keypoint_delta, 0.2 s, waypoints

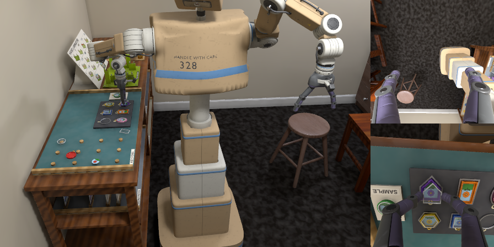R -375 1015 1676, 1 100 -1, 6 -1 -100, 34, tips 0 -26 146, 0 25 147. L 481 685 1064, 0 100 0, -99 0 -11, 126, tips 0 75 146, 0 -74 147. Base. Camera 1070, -1 58 82, 100 1 0

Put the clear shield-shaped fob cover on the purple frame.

R502503502499500487497501516t500503499i500497499 L500500500 B500500500
